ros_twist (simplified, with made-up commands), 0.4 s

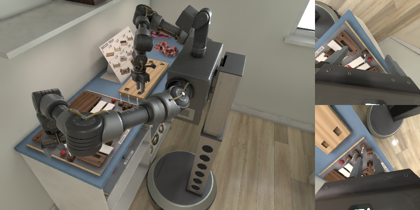R 339 14 193, 0 0 -100, -91 41 0, 30. L 457 528 177, 0 0 -100, 75 66 0, 110. Base. Camera -100 886 948, 26 -69 -67, -93 -38 3

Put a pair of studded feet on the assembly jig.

right_twist: {linear: {x: 0.000, y: 0.000, z: 0.000}, angular: {x: 0.00, y: 0.00, z: 0.00}}
right_gripper: {position: 0.030}
left_twist: {linear: {x: 0.000, y: -0.001, z: 0.001}, angular: {x: 0.00, y: 0.00, z: 0.00}}
left_gripper: {position: 0.110}
cmd_vel: {linear: {x: 0.000, y: 0.000}, angular: {z: -0.312}}
